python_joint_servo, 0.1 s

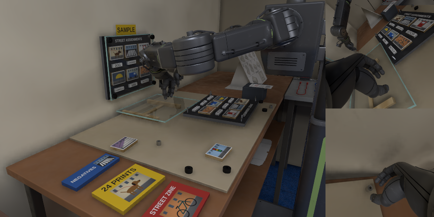R joints 84 26 -110 64 55 -68 99, 667 -239 57, 0 0 -100, 70 -71 0, 26, tips 13 20 104, 20 58 105, 6 59 106, -8 34 55, -18 33 50. L joints 68 65 -77 105 109 -61 -55, 456 216 127, 0 -1 -100, -8 100 -1, 23, tips 13 -21 104, 20 -57 105, 5 -57 105, -9 -34 56, -18 -33 50. Torso joints 723. Base. Camera -37 1021 394, 51 -79 -32, -84 -54 -2
right.servo_j([1.471, 0.456, -1.922, 1.115, 0.966, -1.186, 1.727])
right.gripper.move(0.026)
right.move_thumb(0.013, 0.020, 0.104)
right.move_index(0.020, 0.058, 0.105)
right.move_middle(0.006, 0.059, 0.106)
right.move_ring(-0.008, 0.034, 0.055)
right.move_little(-0.018, 0.033, 0.050)
left.servo_j([1.192, 1.139, -1.346, 1.839, 1.906, -1.067, -0.959])
left.gripper.move(0.023)
left.move_thumb(0.013, -0.021, 0.104)
left.move_index(0.020, -0.057, 0.105)
left.move_middle(0.005, -0.057, 0.105)
left.move_ring(-0.009, -0.034, 0.056)
left.move_little(-0.018, -0.033, 0.050)
torso.move(0.723)
base.move(0.000, 0.000, 0.000)

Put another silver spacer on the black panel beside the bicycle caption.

right.move_thumb(0.013, 0.021, 0.104)
left.servo_j([1.163, 1.222, -1.316, 1.721, 2.005, -1.147, -1.165])
